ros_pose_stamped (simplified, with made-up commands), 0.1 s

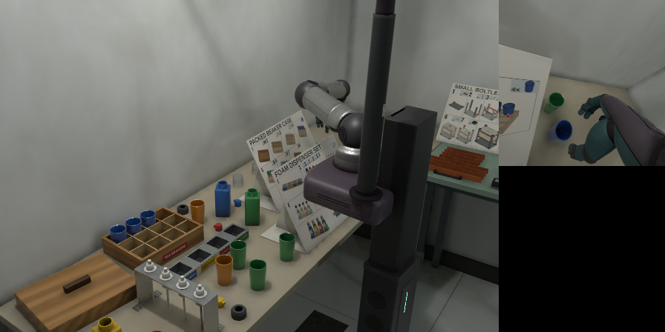R 535 -561 175, -1 1 -100, 84 -54 -1, 56, tips 15 11 124, 23 82 126, 6 83 125, -10 40 66, -21 39 60. Base. Camera -638 1313 1026, 59 -68 -43, -76 -65 0
pose: {position: {x: 0.5348, y: -0.5608, z: 0.1750}, orientation: {x: -0.879, y: -0.477, z: 0.002, w: 0.006}}
gripper: {position: 0.0560}
thumb: {thumb_x: 0.0146, thumb_y: 0.0113, thumb_z: 0.1244}
index: {index_x: 0.0234, index_y: 0.0820, index_z: 0.1257}
middle: {middle_x: 0.0058, middle_y: 0.0827, middle_z: 0.1255}
ring: {ring_x: -0.0100, ring_y: 0.0404, ring_z: 0.0660}
little: {little_x: -0.0210, little_y: 0.0393, little_z: 0.0598}
base: {forward: 0.0000, left: 0.0000, turn_left: 0.000}

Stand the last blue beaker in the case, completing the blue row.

pose: {position: {x: 0.5423, y: -0.5783, z: 0.1426}, orientation: {x: -0.882, y: -0.471, z: 0.000, w: 0.002}}
thumb: {thumb_x: 0.0148, thumb_y: 0.0106, thumb_z: 0.1244}
index: {index_x: 0.0234, index_y: 0.0819, index_z: 0.1257}
middle: {middle_x: 0.0058, middle_y: 0.0836, middle_z: 0.1255}
ring: {ring_x: -0.0100, ring_y: 0.0404, ring_z: 0.0661}
little: {little_x: -0.0207, little_y: 0.0393, little_z: 0.0598}
base: {forward: -0.0002, left: 0.0000, turn_left: 0.000}
